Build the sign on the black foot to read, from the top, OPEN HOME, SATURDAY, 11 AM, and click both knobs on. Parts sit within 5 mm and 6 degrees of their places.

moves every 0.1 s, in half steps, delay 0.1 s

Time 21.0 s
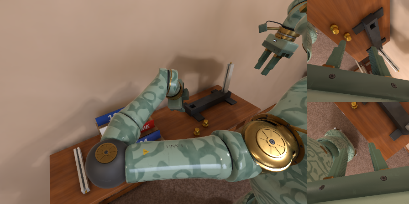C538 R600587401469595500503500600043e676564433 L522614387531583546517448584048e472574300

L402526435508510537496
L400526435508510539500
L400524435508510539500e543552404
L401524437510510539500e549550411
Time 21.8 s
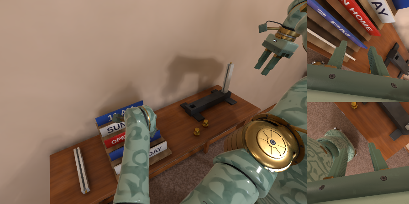C538 R600587401469595500503500600043e676564433 L481624363494582557555455570044e488593262

L396520445510508537500e553522451
L397518447510508539500e549524460
L397518449510508539500e542522470
L396518451510510539500e532522481
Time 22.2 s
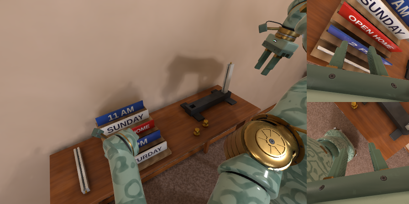C538 R600587401469595500503500600043e676564433 L459628352477573565570467563041e499598252

L398518452510510537500e524526489
L397518455510508537500e517528495
L398520457512508536500e508532506
L396522459512510538500e502538514
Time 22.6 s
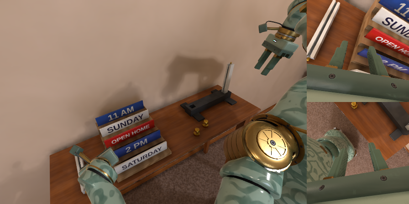C538 R600587401469595500503500600043e676564433 L438632343465560572581482555041e505604249

L403534462512508536500e498548523
L417550468508506531500e495560535
L442556478506504521500e495554535
L473554491
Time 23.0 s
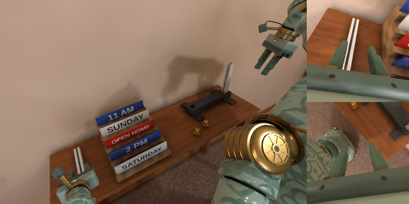C538 R600587401469595501503500600043e676564433 L419640336457545578587498549041e504613254

L493540498501500504500
L500518500
L499504498500500500500
hold
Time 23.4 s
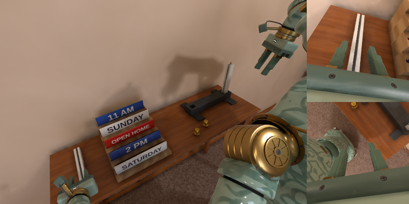C538 R600587401469595501503500600043e676564433 L416646336456543579587500549041e504619257

hold
hold
L501512502e498498501
L501526504e496496501
L503536503
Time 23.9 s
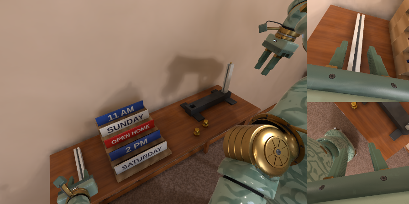C538 R600587401469595501503500600043e676564433 L416647336456543579587500548041e504619257

L502538501
L502536499
L500528500
L500518500
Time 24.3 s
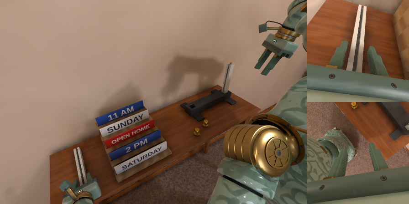C538 R600587401469595501503500600043e676564433 L417655336456543579587500548041e504621259

L502510499
hold
hold
L500498500500500500460
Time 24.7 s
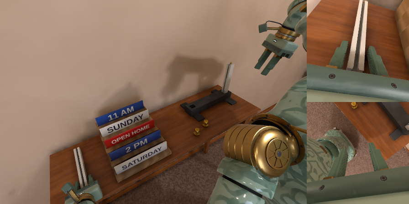C538 R600587401469595501503500600043e676564433 L417658336456543579587500548041e504623260

hold
hold
hold
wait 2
L499472498
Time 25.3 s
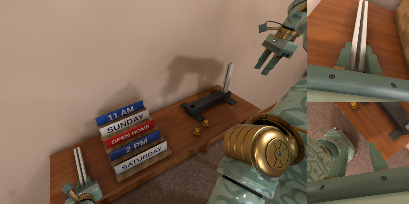C538 R600587401469595501503500600043e676564433 L417658336456543579587500548026e504623260

L500442500498502501500
L503416503e489454476
L507400504498502501500e491450475
L513390509496504501500e493444475
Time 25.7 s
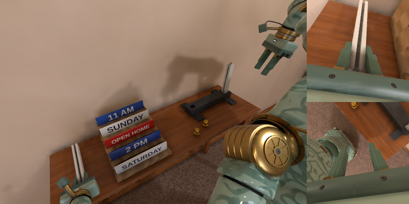C538 R600587401469595501503500600043e676564433 L417648337457544579588500548026e503616257

L521388515493506504500e489440480
L531394523491508504500e492446484
L537400530489510505500e487448491
L545404536485514504500e486452495
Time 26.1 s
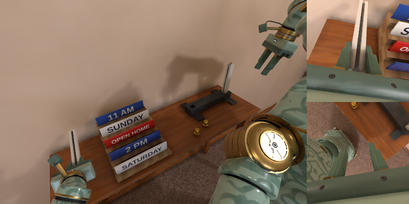C538 R600587401469595501503500600043e676564433 L421626340459548578590504544026e501604252

L554410541481516505500
L564418547479516508500
L570430552477518508500
L573438557475522507500e466464528
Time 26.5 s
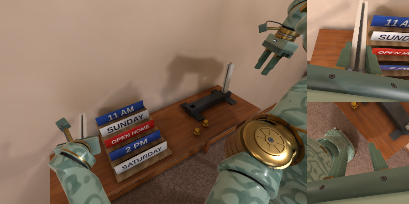C538 R600587401469595501503500600043e676564433 L432608348465557574593513534026e497593252

L578446560473522507500e459466540
L580452561473522507500e455466549
L584456560471524508500e450468561
L584460560471524508500e447474574
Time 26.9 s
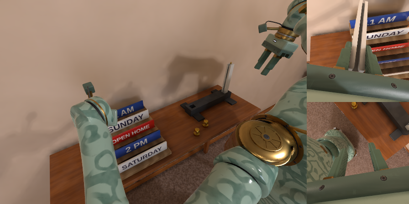C538 R600587401469595501503500600043e675564433 L449597360472569566596524516026e489585260

L582464561472524510500
L583472563471524508500
L582474561471522508500
L584478558471522508500
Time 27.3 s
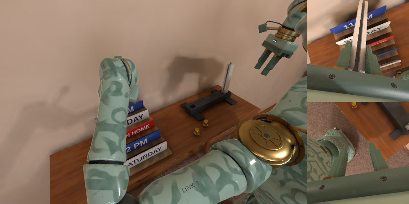C538 R600587401469595501503500600043e676564433 L466590372477581554595531493026e478579278

L584484558471522508500
L584488558471522508500
L584492558471522508500e498454616
L584496558471524508500
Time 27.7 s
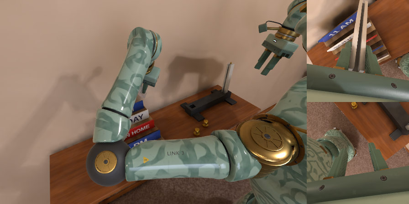C538 R600587401469595501503500600043e676564433 L483586385479590539590533472026e472573304

L582498559471524508500
L581500557471522508500
L581502557473522507500e545442600
L581502557473524509500
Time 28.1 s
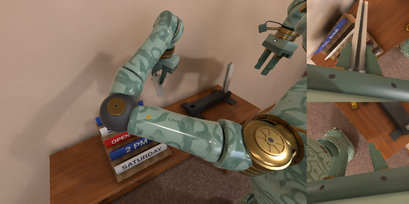C538 R600587401469595501503500600043e676564433 L500586397478595521582530450026e476562328

L579502558473524509500
L581508557471522508500
L580510559471522508500
L579510558473522509500
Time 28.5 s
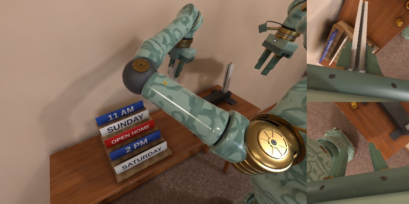C538 R600587401469595501503500600043e676563433 L517588409474597504570522432026e490551349

L581512557473524509500
L579520558473524507500
L577530556473522507500
L567546549477520506500
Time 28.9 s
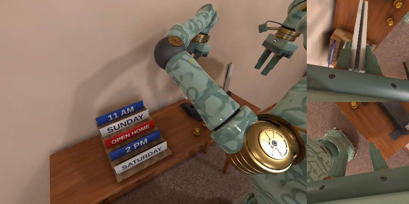C538 R600587401469595501503500600043e676563433 L534591421467594488557510418026e511546367

L552558540481516507500e583540555
L529558523
L510550508496504501500
L499530498
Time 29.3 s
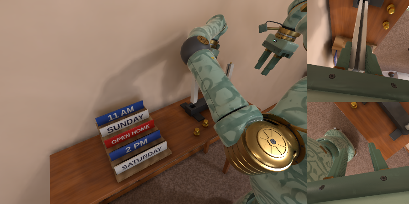C538 R600587402469595500503500600043e676564433 L545602430461590479548500412026e529552379

hold
hold
hold
L496502501
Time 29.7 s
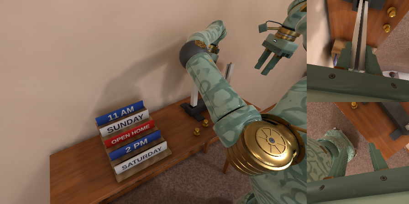C538 R600587401469595501503500600043e676564433 L545606430461590479547499412026e528555379

L492506502
L492512502501498502500
L496514499
L499518498
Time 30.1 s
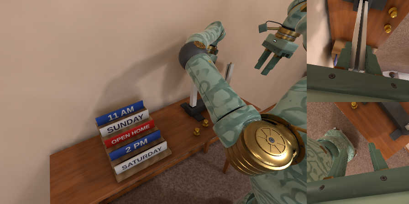C538 R600587401469595500503500600043e676564433 L544607430461590479547500412026e527556380

L499522498
L500528500
L500532500
L501532498
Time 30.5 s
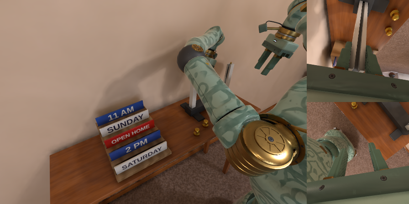C538 R600587401469595500503500600043e676564433 L543612430461590479548500412026e526559380

L499526498
L499514498
hold
hold
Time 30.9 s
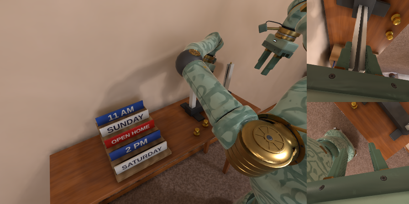C538 R600587401469595501503500600043e676564433 L543618430461590479547500412026e525562381

L500500500500500500526
hold
hold
hold
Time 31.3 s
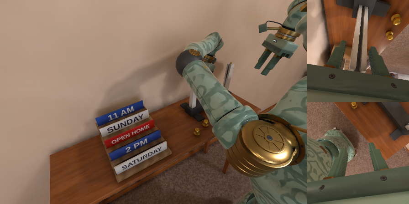C538 R600587401469595500503500600043e676564433 L543618430461590479547500412052e525562381

L501484498
L499460498
L491434496503500497500
L479416491506500490500
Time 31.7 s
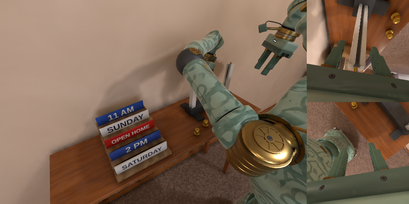C538 R600587402469595500503500600043e676564433 L543615430461590479547500412052e526560381

L454422483509500481500
L427450476514502474500e398490444
L408480473517500469497e377522435
L397494471518500466500
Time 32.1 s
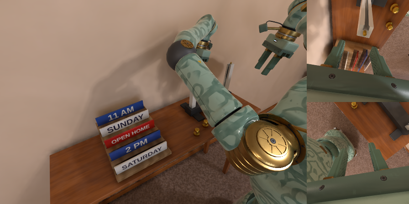C538 R600587401469595500503500600043e676564433 L534600428472595485547500412052e514553372

L397502469517500469492
L398502467515500471500
L400504467514500474492
L397508469514500476500
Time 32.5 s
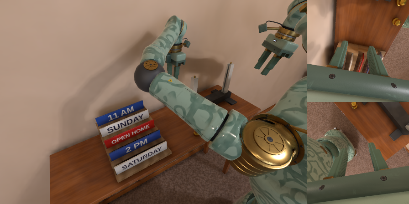C538 R600587401469595500503500600043e676564433 L513600422495600497547500412041e491560356

L397510469513500478492
L396510468511500480500
L396512466510500483497
L398516467509500485500
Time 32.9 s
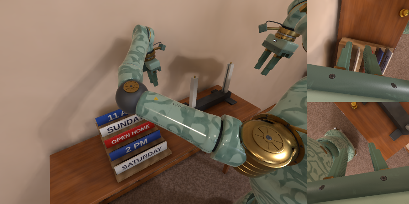C538 R600587401469595500503500600043e676564433 L491602415512599507547500412025e480566341

L396520468507500488500
L398526467505500488500
L404536467504500493500
L416550473503500495500
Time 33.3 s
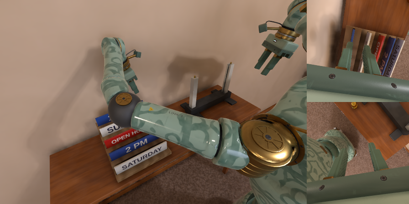C538 R600587401469595501503500600043e676564433 L469606409523597512546500411022e476570334

L439556481501500498500
L471554491
L493538498
L499518498
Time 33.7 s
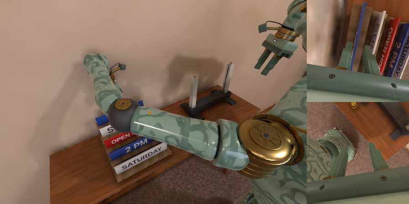C538 R600587401469595501503500600043e676564433 L456617405526596513546499411022e476574334

hold
hold
hold
L500516500500498500500
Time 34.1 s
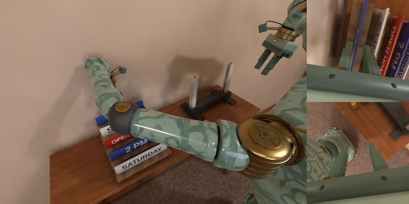C538 R600587401469595501503500600043e676564433 L456620405526596513546500411022e475575333

L499534502
L498542501
L500538500501500502500
L499524498
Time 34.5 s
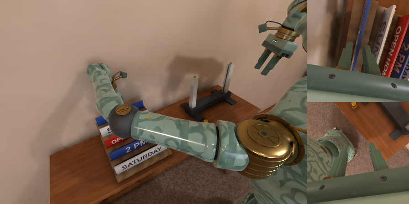C538 R600587402469595500503500600043e676564433 L456627405526596513547499412022e475578333

L500510500
hold
hold
L501498498500500500478
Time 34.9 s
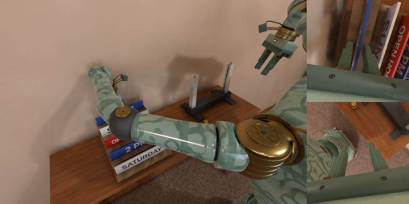C538 R600587401469595501503500600043e676564433 L456629405525596513547500412022e475580333

hold
hold
L500500500
hold
hold
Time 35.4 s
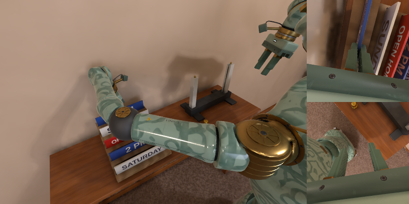C538 R600587401469595501503500600043e676564433 L456629405525596513547500412005e475580333

L504474499
L511448495
L537432484
L568434474
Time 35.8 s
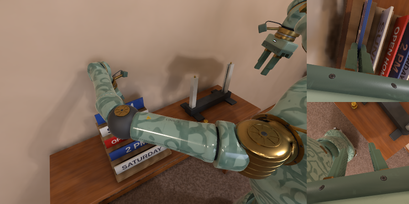C538 R600587402469595500503500600043e676564433 L457623404525596513547500412005e475578332

L588442466499500498500
L598454466
L607460467
L608464471
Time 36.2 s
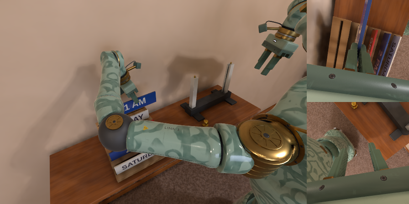C538 R600587401469595500503500600043e676564433 L476612398524596514547501412005e472575321

L610464477
L611466483
L613466491
L615466496
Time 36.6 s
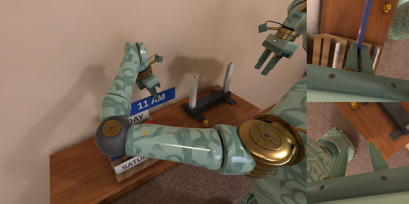C538 R600587401469595500503500600043e676564433 L498605393524596514548500412005e472574317

L613466505
L611466512
L611464522
L609464529e530484589
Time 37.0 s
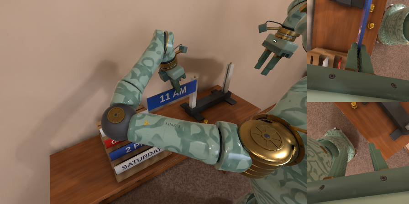C538 R600587401469595501503500600043e676564433 L521598395524596513548500412005e474572326

L605466538
L602466548499500498500
L594466558
L590468565
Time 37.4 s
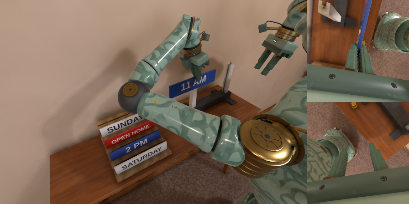C538 R600587401469595501503500600043e676564433 L543591403525596513548500412005e481567345

L584470573
L579472580
L573474586
L567476590
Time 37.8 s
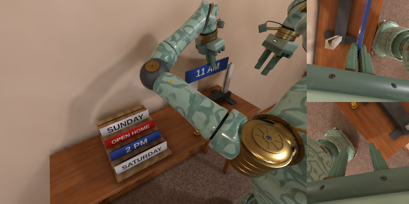C538 R600587401469595501503500600043e676564433 L560585419525596512547499412005e496561363

L560480594
L555490597
L547510593
L538532581
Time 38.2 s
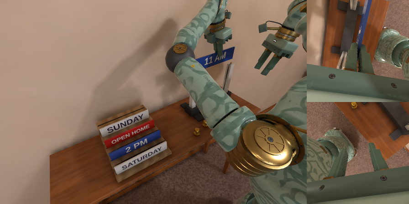C538 R600587401469595501503500600043e676564433 L573582439525596512547499412005e516555375

L520544553
L506546523
L497530505
hold
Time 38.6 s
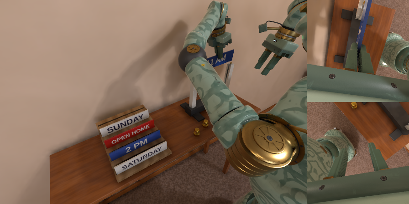C538 R600587402469595501503500600043e676564433 L577591448525596513548500412005e527559381

hold
hold
L498504499
L498510499501502502500
